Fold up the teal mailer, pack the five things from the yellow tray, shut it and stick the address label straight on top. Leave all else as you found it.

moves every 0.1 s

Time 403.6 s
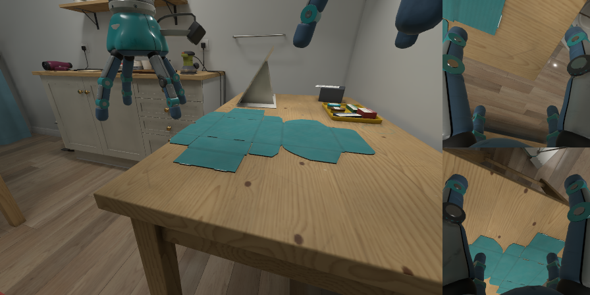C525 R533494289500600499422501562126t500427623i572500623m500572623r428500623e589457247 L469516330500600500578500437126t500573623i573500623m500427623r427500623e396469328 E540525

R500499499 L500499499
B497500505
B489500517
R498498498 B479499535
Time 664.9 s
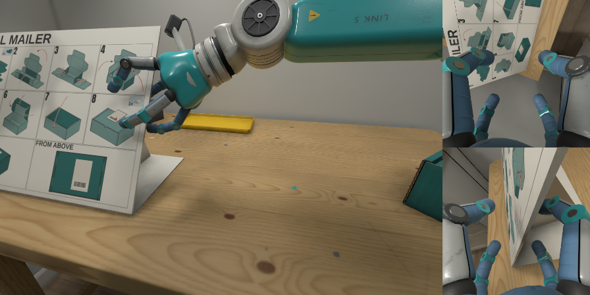C524 R466517325412547508548585524067t500459623i540500623m500540623r460500623e580487293 L410466302502593538567527431069t500542623i541500623m500459624r459500623e359444237 E505524

Rr498500500
hold
hold
hold
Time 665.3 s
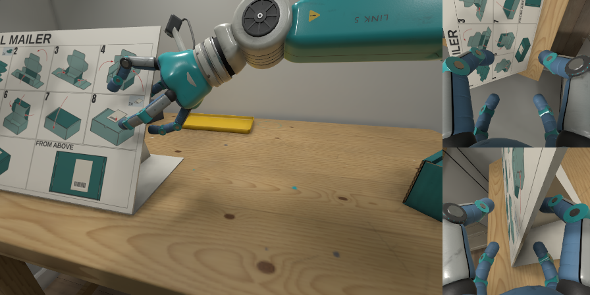C524 R466517325412547508548585524069t500459623i541500623m500541623r459500623e580487293 L410466302502593538567527431069t500542623i541500623m500459624r459500623e359444237 E505524

R503498499
R512493499
R522489500
R528486500
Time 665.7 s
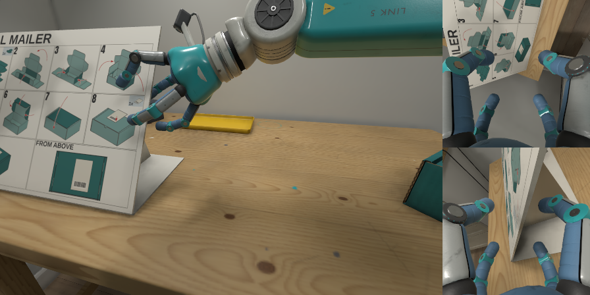C524 R471515325412547509548585524069t500459623i541500623m500541623r458500623e584486292 L410466302502593538567527431069t500542623i541500623m500459624r459500623e359444237 E505524

R530483500
R531478500
R532472500
R533467499
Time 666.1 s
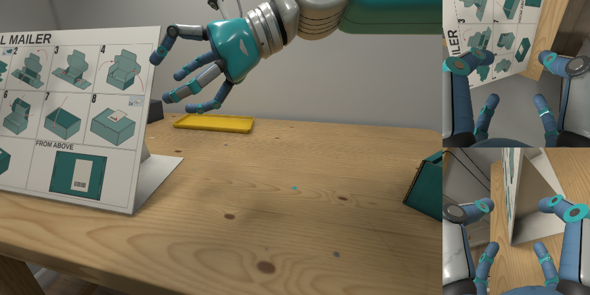C524 R485506326412547509548585524069t500459623i541500623m500542623r458500623e596483289 L410466302502593538567527431069t500542623i541500623m500459624r459500623e359444237 E505524

R531465499
R525470499
R517479500
R508489500
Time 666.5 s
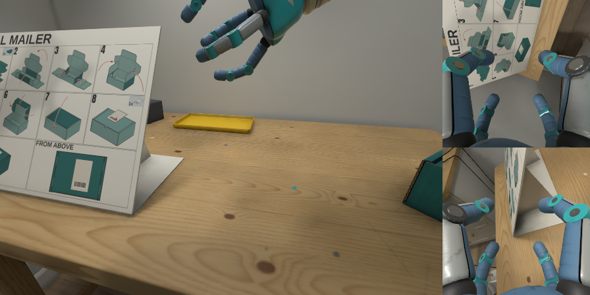C524 R495494326412547509548585524069t500459623i542500623m500542623r458500623e605477287 L410466302502593538567527431069t500542623i541500623m500459624r459500623e359444237 E505524

hold
hold
hold
hold
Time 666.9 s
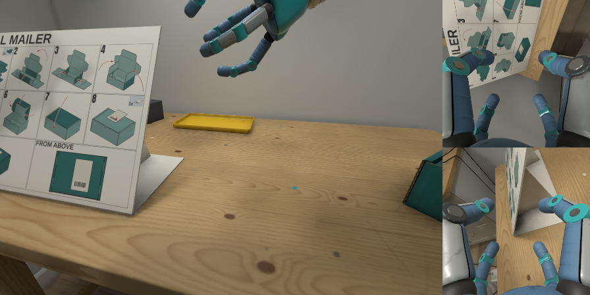C524 R496493326412547508548585524069t500459623i542500623m500542623r458500623e605477286 L410466302502593538567527431069t500542623i541500623m500459624r459500623e359444237 E505524

hold
L501498498
hold
R500499499 L500498498
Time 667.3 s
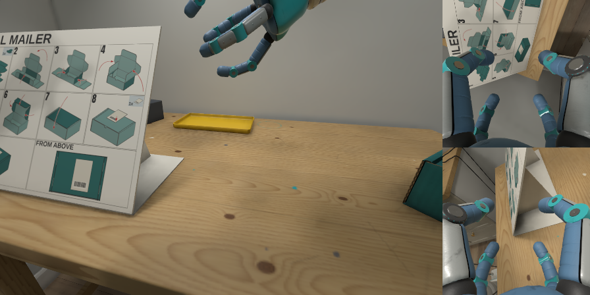C524 R496493326412547508548585524069t500459623i542500623m500542623r458500623e605477286 L411466302502593538567527431069t500542623i541500623m500459624r459500623e359444237 E505524

hold
hold
hold
hold
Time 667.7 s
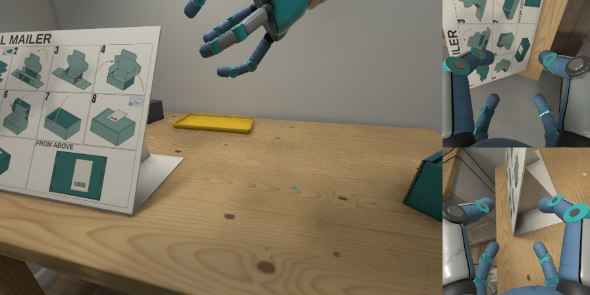C524 R496493326412547508548585524069t500459623i542500623m500542623r458500623e605477286 L411466302502593538567527431069t500542623i541500623m500459624r459500623e359444237 E505524

hold
hold
hold
hold
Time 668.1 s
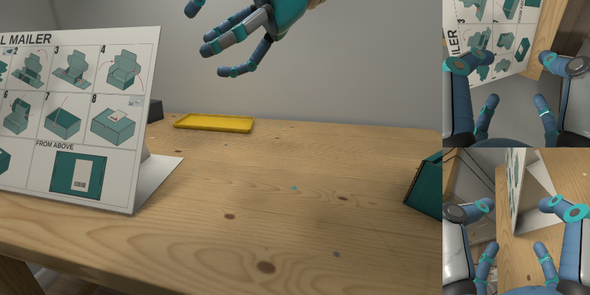C524 R496493326412547508548585524069t500459623i542500623m500542623r458500623e605477286 L410466302502593538567527431069t500542623i541500623m500459624r459500623e359444237 E505524

hold
hold
hold
hold
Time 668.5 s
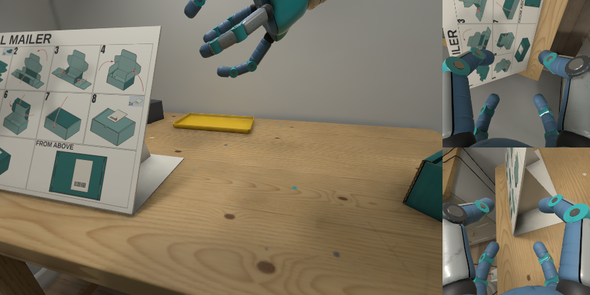C524 R496493326412547508548585524069t500459623i542500623m500542623r458500623e605477286 L410466302502593538567527431069t500542623i541500623m500459624r459500623e359444237 E505524

hold
hold
hold
hold
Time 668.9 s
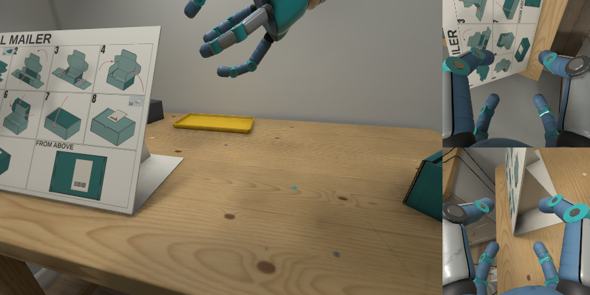C524 R496493326412547508548585524069t500459623i542500623m500542623r458500623e605477286 L410466302502593538567527431069t500542623i541500623m500459624r459500623e359444237 E505524

done
